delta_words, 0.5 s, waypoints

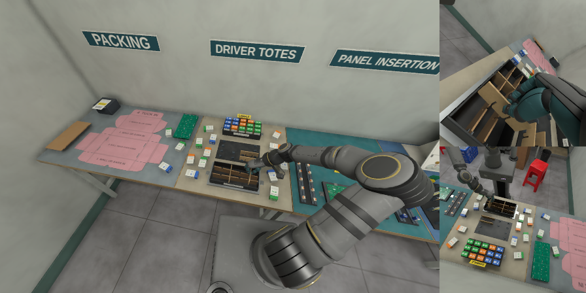R 153 667 368, -6 100 1, -98 -6 20, 0, tips 13 34 104, 17 44 105, 4 44 104. Base. Camera 753, 0 78 62, 100 0 0

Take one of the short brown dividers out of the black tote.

R left 20 up 1 away 26 cw 14t504525487i499484491m501491496
